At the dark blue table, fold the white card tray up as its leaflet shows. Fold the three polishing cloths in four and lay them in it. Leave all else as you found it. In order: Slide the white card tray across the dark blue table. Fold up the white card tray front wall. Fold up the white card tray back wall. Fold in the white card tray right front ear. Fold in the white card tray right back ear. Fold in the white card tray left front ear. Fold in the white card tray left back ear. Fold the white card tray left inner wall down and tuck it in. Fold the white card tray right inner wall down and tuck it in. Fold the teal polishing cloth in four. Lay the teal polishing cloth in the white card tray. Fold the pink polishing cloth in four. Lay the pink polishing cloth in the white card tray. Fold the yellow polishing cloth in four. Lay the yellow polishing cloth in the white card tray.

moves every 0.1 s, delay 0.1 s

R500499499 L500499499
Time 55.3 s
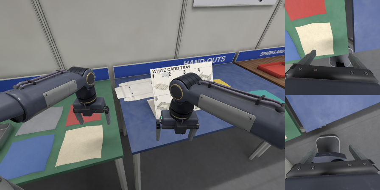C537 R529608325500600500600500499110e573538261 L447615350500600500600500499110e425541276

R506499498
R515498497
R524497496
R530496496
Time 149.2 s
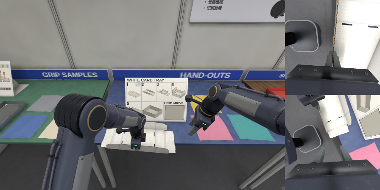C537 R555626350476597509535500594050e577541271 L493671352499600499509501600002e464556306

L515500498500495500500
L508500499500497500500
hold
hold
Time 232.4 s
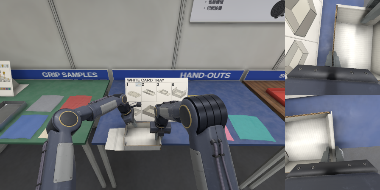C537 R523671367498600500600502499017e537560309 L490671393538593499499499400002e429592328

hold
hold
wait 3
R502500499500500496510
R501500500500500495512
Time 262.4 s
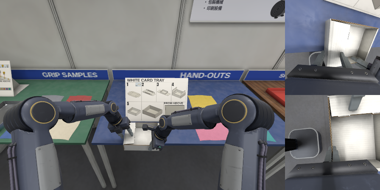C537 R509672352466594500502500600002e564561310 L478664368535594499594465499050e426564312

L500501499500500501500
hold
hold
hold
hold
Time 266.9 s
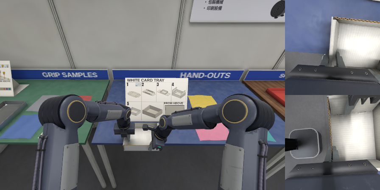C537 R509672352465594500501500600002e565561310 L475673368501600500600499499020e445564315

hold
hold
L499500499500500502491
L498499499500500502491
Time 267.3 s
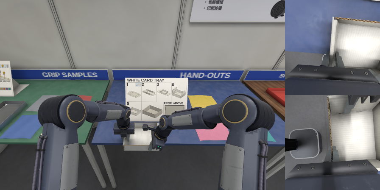C537 R509672352465594500501500600002e565561310 L475673368501600500600499499017e445564315

hold
hold
hold
hold
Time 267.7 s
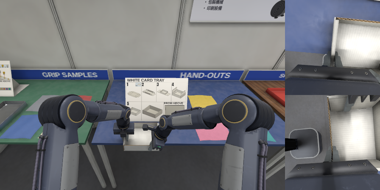C537 R509672352465594500501500600002e565561310 L474673368500600500600500499010e445564315

hold
hold
hold
L501499499500500499505
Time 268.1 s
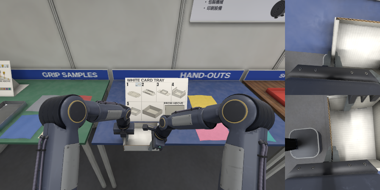C537 R510672352466594500501500600002e565561309 L474673368499600500600501499010e446564315

hold
hold
R500499499 L500499499500500500500
L499500499500500500497
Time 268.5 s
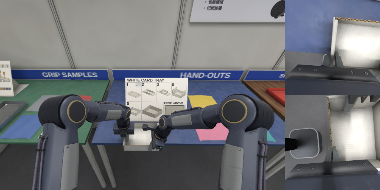C537 R509672352466594500501500600002e565561310 L474673368500600500600500499015e445564315

hold
L500499499500500500512
hold
hold
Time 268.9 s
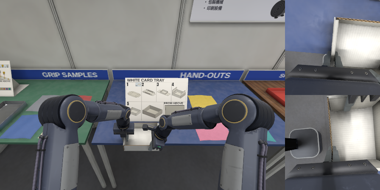C537 R510672352466594500501501600002e565561309 L474673368500600500600500499012e445564315

hold
hold
hold
hold
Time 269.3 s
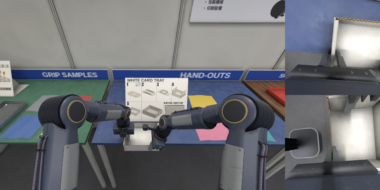C537 R510672352466594500501501600002e565561309 L474673368500600500600500499027e445564315

hold
L500495500
L500486501
L500479502
L500475502
L500475502
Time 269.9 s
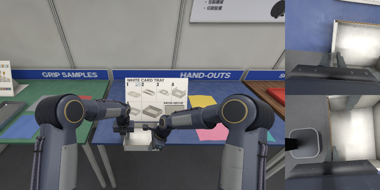C537 R510672352466594500501501600002e565561309 L474668368500600500600500499027e445562313

L501476503
L501483504500500500487
L502492507
L502498508500500500474
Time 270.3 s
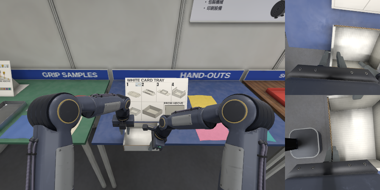C537 R510672352466594500501501600002e565561310 L475659370500600500600500499027e444559311

L503499509
L502500506
L502503503
L501505500
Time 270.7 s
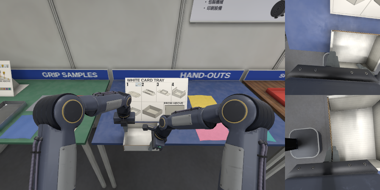C537 R510672352466594500501501600002e565561309 L476659374500600500600500499000e445561313

L500506499
L500505499
hold
hold
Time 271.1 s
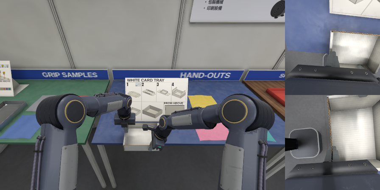C537 R510672352466594500501501600002e565561309 L476661374500600500600500499000e446562314

hold
L500500499
L500503499
L500506499
L499507499
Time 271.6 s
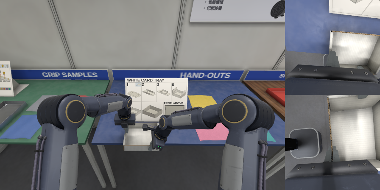C537 R510672352466594500501501600002e565561309 L476662374500600500600500499000e446562314

L499507499
L499507499
hold
hold
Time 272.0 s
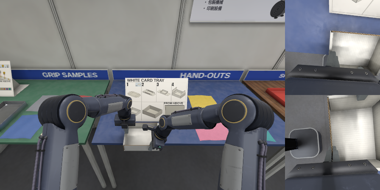C537 R509672352466594500501500600002e565561310 L476663374500600500600500499000e446563315

hold
hold
L499497499
L500488499
L501480499501501500500
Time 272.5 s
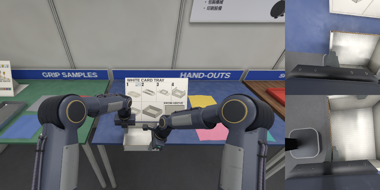C537 R510672352466594500501501600002e565561310 L476662374500600500600500499000e446563314

L503477498501503500510
L505484497500507500506
L508491497500510500508
R502498500 L510496497500513500500
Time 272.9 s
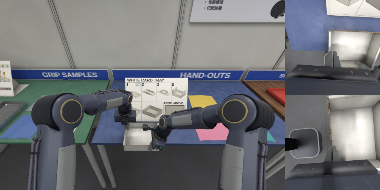C537 R510672352466594500501501600002e565561309 L477655374500600500600500492010e446560311

R504496500 L510497497500514500500
R505495501 L511497497500515500503
R507494502 L512497497500515500506
R510495502 L512497496500516500500
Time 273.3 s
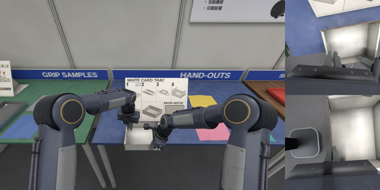C537 R511670353466594500501501600002e566560309 L482653373500600500596500471012e446560312

R512497503 L512497496500516500503
R514499503 L513497496500517500500
R516499504 L514497496500518500503
R517499504 L513496496500518500500
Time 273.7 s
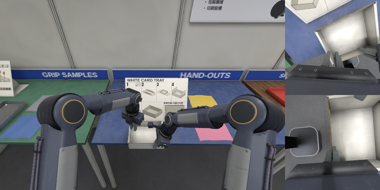C537 R517669354466594500501501600002e569560308 L488652371500600500585500448018e447560312

R518499505 L513496497500518499504
R519500505 L514496497500518499500
R520500505 L514497496500518500503
R521499506 L514496496500518500500
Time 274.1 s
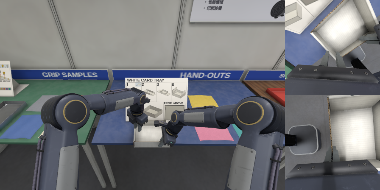C537 R525670356466594500501501600002e573561307 L494651370500600500569500427025e449561313

R521499506 L513496496500517500503
R521499505 L513497496500517500500
R521499505 L512497496500517500503
R520499505 L511497497500516500500
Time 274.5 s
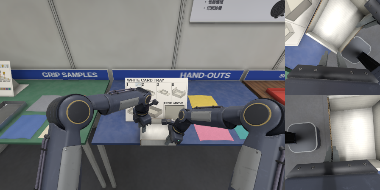C537 R534669359466594500501501600002e578562306 L499650369500600500547500412031e450562314

R521500505 L511497497500515500503
R520500506 L511497496500515500500
R518499505 L510497496500514500500
R517499504 L510497497501513499500
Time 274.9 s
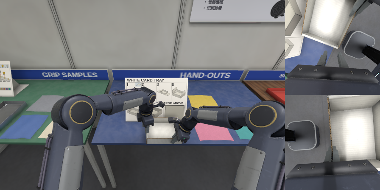C537 R543670362466594500501501600002e582564305 L504649368500600499526500403034e452564315

R516499504 L510497497501512499504
R514500504 L508497497500511500500
R512501503 L507497498500511500500
R510502502 L506498498500510500500
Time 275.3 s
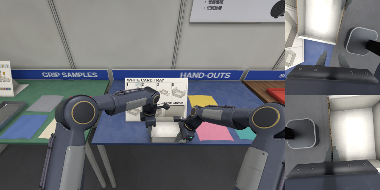C537 R550670364466594500501501600002e585565304 L508648367500600500508500400038e454564315

R507503502 L505499498500507500500
R505504501 L503499498500504500500
R504503500 L500499499500502500503
R502501500 L499499499
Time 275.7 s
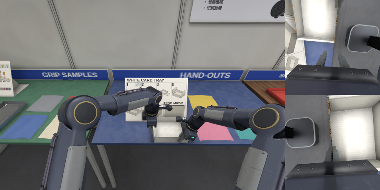C537 R553672365466594500501501600002e586567305 L510648366500600500499500400038e455565316

hold
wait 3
R499500499500500500538
hold
hold
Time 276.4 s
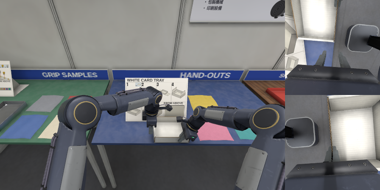C537 R553672365466594500501501600002e587567305 L510648367500600500499500400041e455565316

hold
hold
hold
hold
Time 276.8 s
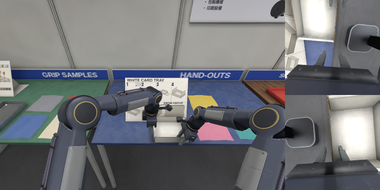C537 R553672365466594500501501600040e587567305 L510648367500600500499500400041e455565316

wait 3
R500494499500500499500
R501484499500500497500
R501475499501500494500
R500470499501500493500
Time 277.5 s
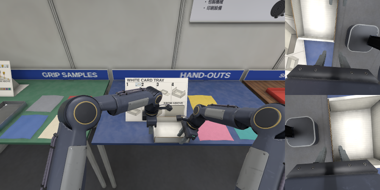C537 R554668365468595500501501600040e586565304 L510648367500600500499500400041e455565316

R497468500500500491500
R493472501500500488500
R488475501500500487500
R487478501500500487500
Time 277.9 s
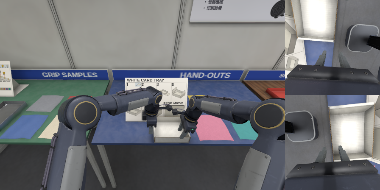C537 R552655365483599500501500600040e579557300 L510648367500600500499500400041e455565316

R488481502500500488500
R490485501500500490500
R493490500500500494500
R496495500500500497500
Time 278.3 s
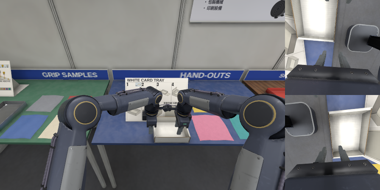C537 R548648366499600500501500600040e570553299 L510648367500600500499500400041e455565316

hold
hold
R500499498
B500498500
B501494500
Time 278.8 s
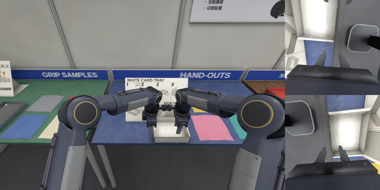C537 R547648366500600500501500600040e569553299 L510648367500600500499500400041e455565316

B503487500
B504479500
R501500500 B506472501
B507465501
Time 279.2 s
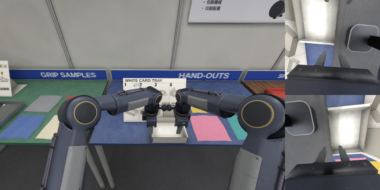C537 R547648366500600500501500600040e569553299 L511648367500600500499500400041e456565316

B508459500
B509454500
B510448501
B512443501
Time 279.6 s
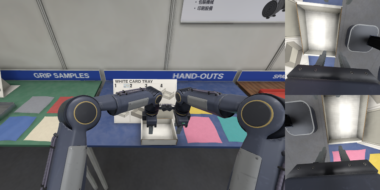C537 R547648366500600500501500600040e569553300 L511648367500600500499500400041e455565316

B512439500
B513435501
B514432501
B514430501
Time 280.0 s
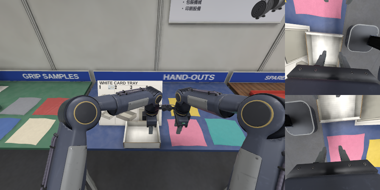C537 R547648366500600500501500600040e569553300 L510648367500600500499500400041e455565316

B514430501
B514428501
B514429500
B514431500
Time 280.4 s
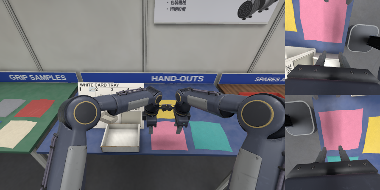C537 R547648366500600500501500600040e569553299 L510648367500600500499500400041e455565316

B514431501
B513434501
B512436501
B511442501
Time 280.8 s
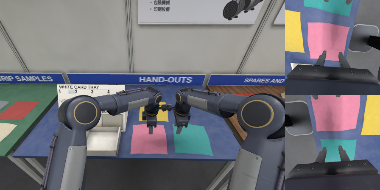C537 R547648366500600500501500600040e569553299 L510648367500600500499500400041e455565316

B511446501
B510450500
B509456500
B508463501
